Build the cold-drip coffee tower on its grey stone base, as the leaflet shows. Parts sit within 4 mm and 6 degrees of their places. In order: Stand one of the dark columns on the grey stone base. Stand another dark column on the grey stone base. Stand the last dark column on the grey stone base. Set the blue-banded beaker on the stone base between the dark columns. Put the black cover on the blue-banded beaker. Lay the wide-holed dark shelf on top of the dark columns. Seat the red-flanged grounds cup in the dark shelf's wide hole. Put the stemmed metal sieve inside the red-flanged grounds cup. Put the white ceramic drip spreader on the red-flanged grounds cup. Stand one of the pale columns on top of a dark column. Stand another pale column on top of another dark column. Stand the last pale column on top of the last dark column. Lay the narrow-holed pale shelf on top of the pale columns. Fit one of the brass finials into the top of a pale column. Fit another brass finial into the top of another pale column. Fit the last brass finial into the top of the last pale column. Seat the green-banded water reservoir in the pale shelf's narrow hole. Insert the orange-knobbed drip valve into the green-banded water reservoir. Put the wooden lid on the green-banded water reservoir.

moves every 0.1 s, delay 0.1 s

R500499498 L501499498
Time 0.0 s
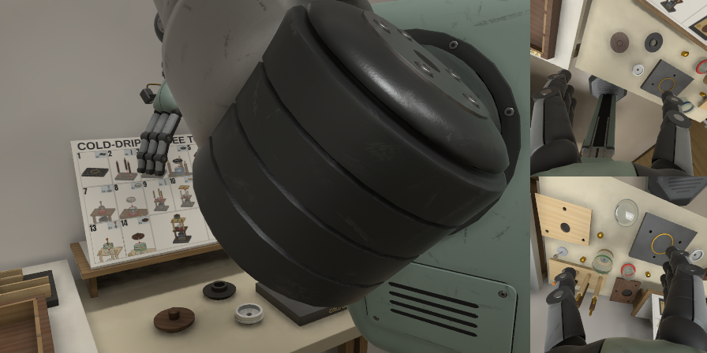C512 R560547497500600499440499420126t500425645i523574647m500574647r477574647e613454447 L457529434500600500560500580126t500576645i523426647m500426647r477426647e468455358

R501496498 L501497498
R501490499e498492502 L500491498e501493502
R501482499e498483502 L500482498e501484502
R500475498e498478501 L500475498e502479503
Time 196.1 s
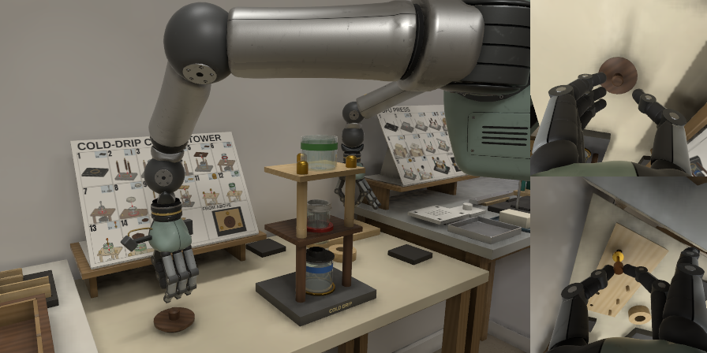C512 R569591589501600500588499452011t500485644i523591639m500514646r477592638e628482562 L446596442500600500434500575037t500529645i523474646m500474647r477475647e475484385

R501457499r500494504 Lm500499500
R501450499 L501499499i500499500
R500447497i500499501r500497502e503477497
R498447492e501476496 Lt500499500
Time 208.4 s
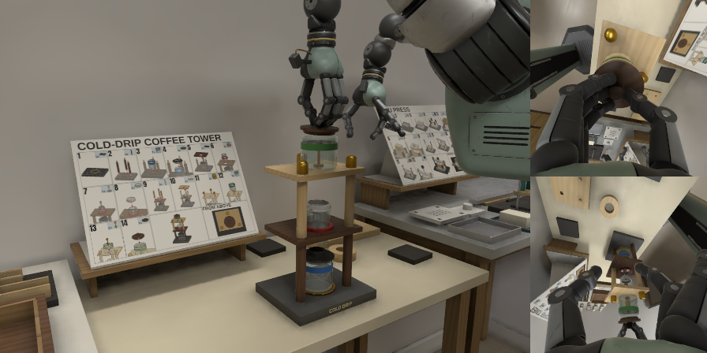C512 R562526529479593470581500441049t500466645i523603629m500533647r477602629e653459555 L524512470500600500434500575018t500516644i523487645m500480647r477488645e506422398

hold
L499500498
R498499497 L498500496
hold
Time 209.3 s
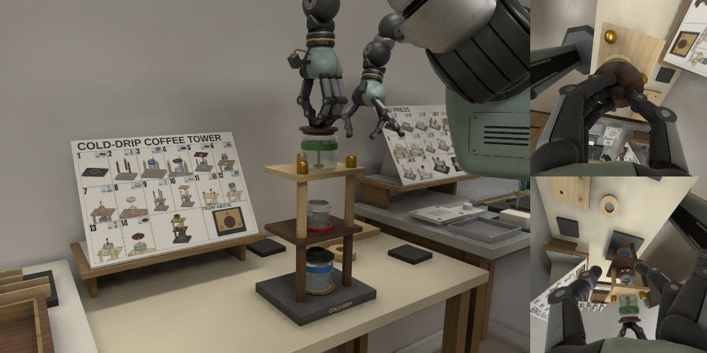C512 R561526529479593470581500441049t500466645i523603629m500533647r477602629e652459555 L524512470500600500434500575018t500517645i523487645m500481646r477488645e506422397

L502501499
R500499498 L501501499
L501501498
L500502498
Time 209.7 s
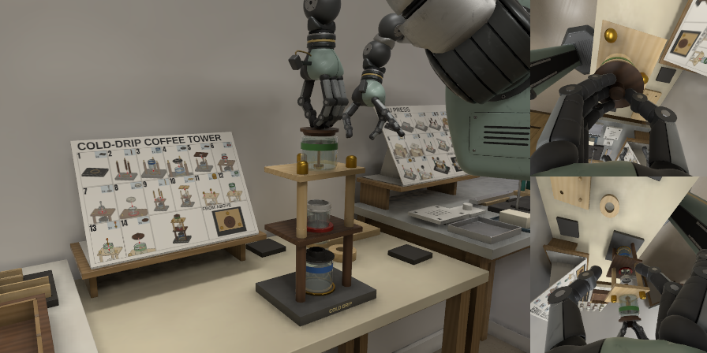C512 R561526529479593470581500441049t500466645i523603629m500533647r477602629e652459555 L524513470500600500434500575018t500517645i523487645m500481646r477488645e506422398

L500502498
L500503498
L500503498
L500503498
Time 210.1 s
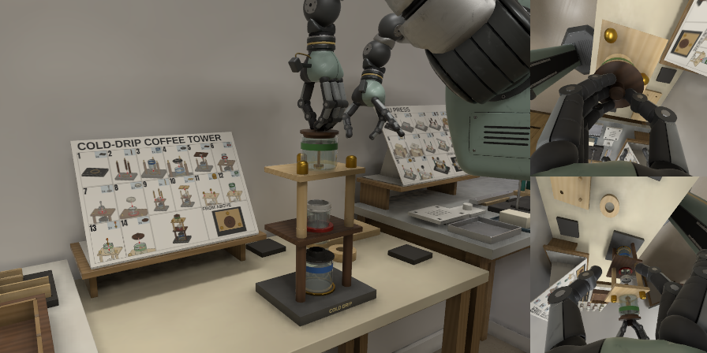C512 R561526529479593470581500441049t500466645i523603629m500533647r477602629e652459555 L524514470500600500434500575018t500517645i523487645m500481646r477488645e505423398

L501503498
L501504498
hold
L500499498
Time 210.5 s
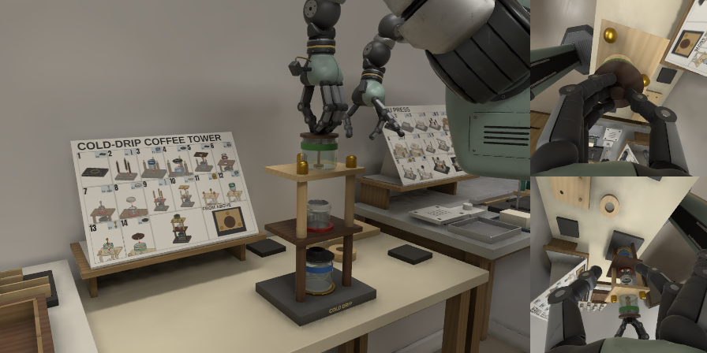C512 R561526529479593470581500441049t500466645i523603629m500533647r477602629e652459555 L524516470500600500434500575018t500517645i523487645m500481646r477488645e505423398

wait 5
Lt500493498m500509498r500501500
Lt500497499m500504499
L501499498t500501500m500501500r500499500
Li500499500m500500499
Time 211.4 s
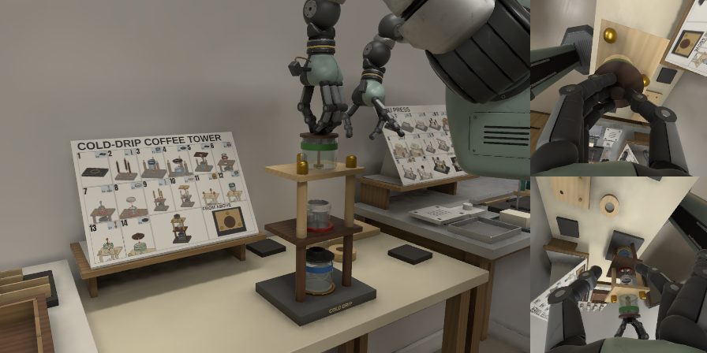C512 R561526529479593470581500441049t500466645i523603629m500533647r477602629e652459555 L524516470500600500434500575020t500518645i523487645m500480647r477488645e505423398

Lt500501500m500499500r500498500
Lt500501500i500498500r500498500
L500497499t500502500i500497500m500498500r500498500
L500490499t500506500i500494501m500495500r500493501
L499482497t500502500i500497501m500499500r500496501
L491481492502500499500t500504500i500495501m500496500r500494501
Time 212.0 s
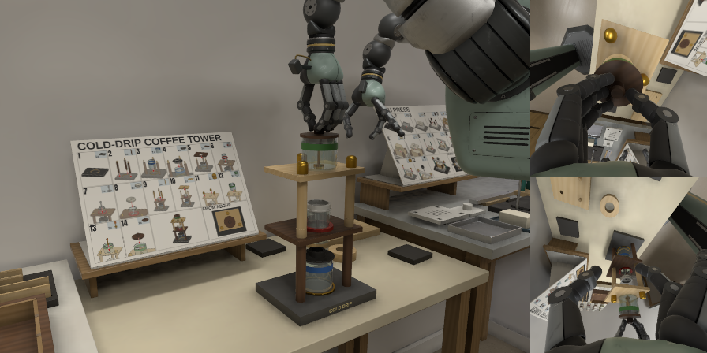C512 R561526529479593470581500441049t500466645i523603629m500533647r477602629e652459555 L524513470500600500434500575027t500522645i523483646m500477646r477484645e506422397

L481484487503502497500t500506500i500492501m500494500r500492501
L468497480504503495500t500509500i500489501m500490500r500489501
L460509475505503494500t500511500i500487500m500489500r500487500
L456516473505504493500t500512500i500487500m500489500r500487500e481520464
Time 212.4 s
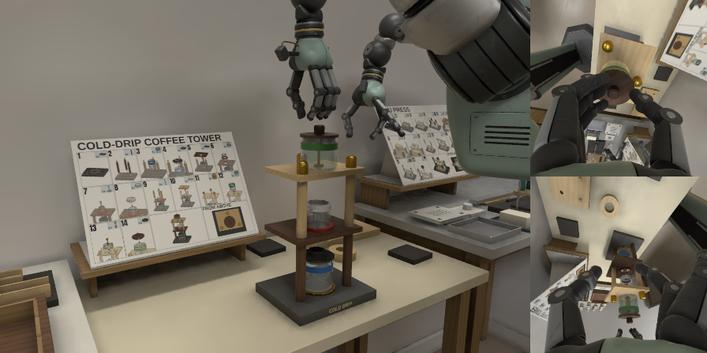C512 R561526529479593470581500441049t500466645i523603629m500533647r477602629e652459555 L514509465505600504436500577041t500528645i523474647m500469647r477474647e499426384

L456516474505504493500t500512500i500488500m500488500r500487500e485519467
L458515475505504494500t500513500i500488500m500488500r500488500
L460514475505504494500t500511500i500490500m500491500r500490500
L458515474506504494500i500494500r500494500e486524475
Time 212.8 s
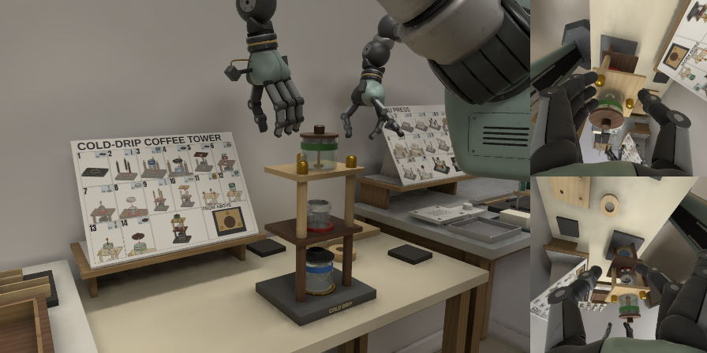C512 R561526529479593470581500441049t500466645i523603629m500533647r477602629e652459555 L497516456515598510441501580065t500540645i523461647m500457647r477461647e494432373

L457515474506503494500m500499500e486526480
L458515474505503494500m500501500
L462514476504503495500m500502500
L469511481504503496500e493514498
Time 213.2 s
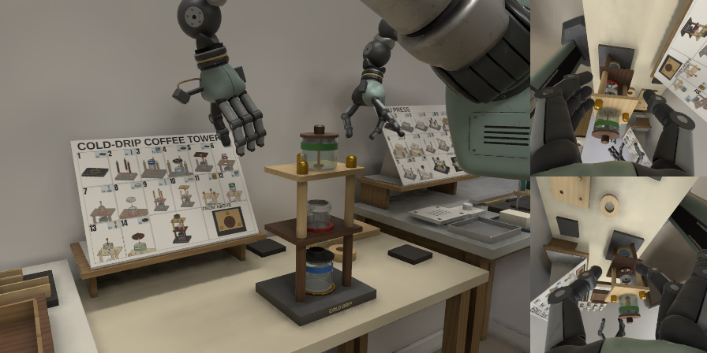C512 R561526529479593471581500441049t500466645i523603629m500533647r477602629e652459555 L478522446526595517445501584076t500547645i523455647m500453647r477455647e489442363

L479507487503502497500e492514501
L490503493
L498500498
hold
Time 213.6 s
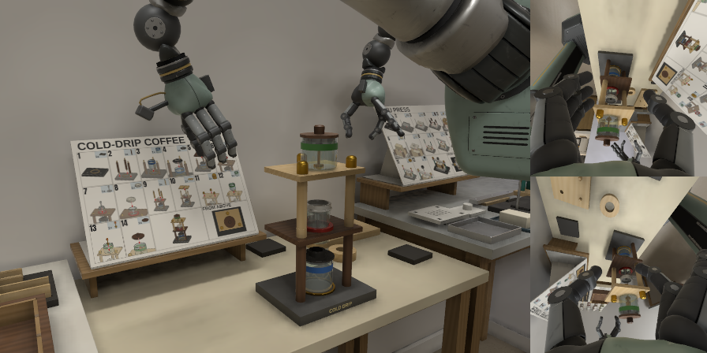C512 R561526529479593471581500441049t500466645i523603629m500533647r477602629e652459555 L468526441532593520448500585075t500547645i523455647m500454647r477455647e486447362

L501499500500500500500
hold
hold
hold
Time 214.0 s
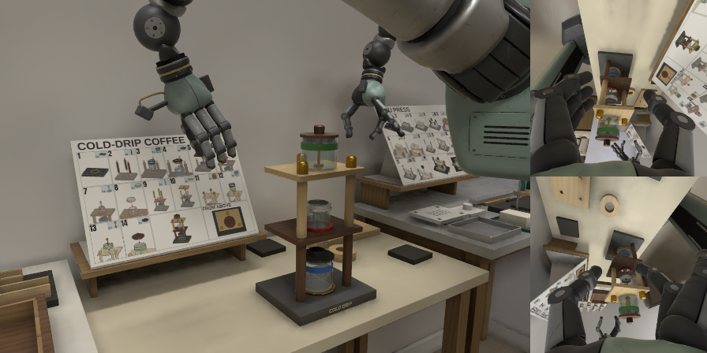C512 R561526529479593471581500441049t500466645i523603629m500533647r477602629e652459555 L468526441532593520448500585075t500547645i523455647m500454647r477455647e486447362

hold
L503499499
L504499500
hold
hold
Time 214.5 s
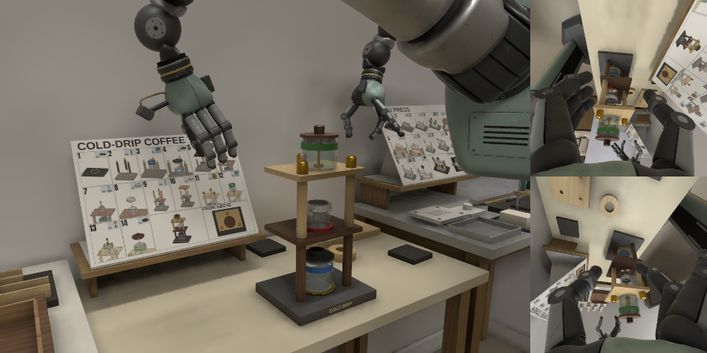C512 R561526529479593471581500441049t500466645i523603629m500533647r477602629e652459555 L468526441532593520448500585075t500547645i523455647m500454647r477455647e486447362

L501499499
hold
hold
hold
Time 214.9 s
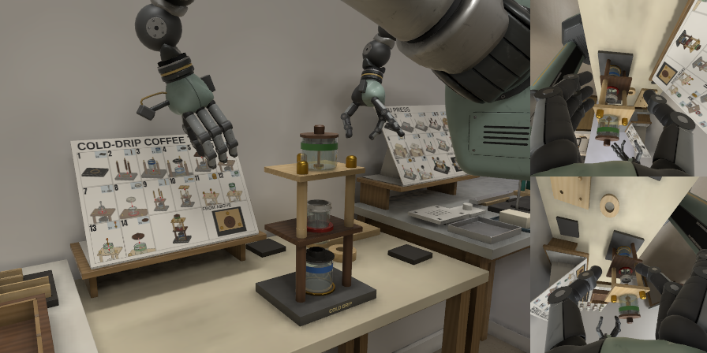C512 R561526529479593471581500441049t500466645i523603629m500533647r477602629e652459555 L468526441532593520448500585075t500547645i523455647m500454647r477455647e486447362

hold
hold
hold
hold
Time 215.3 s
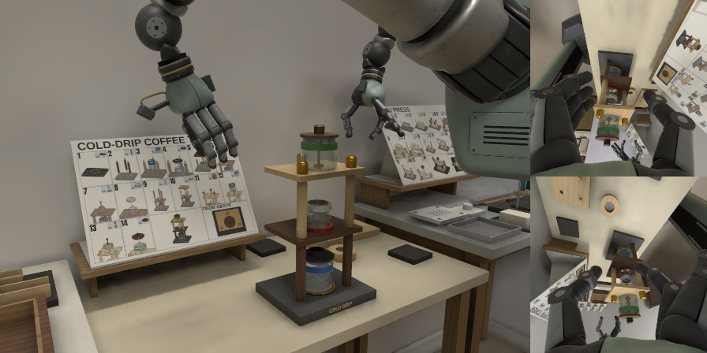C512 R561526529479593471581500441049t500466645i523603629m500533647r477602629e652459555 L468526441532593520448500585075t500547645i523455647m500454647r477455647e486447362

done
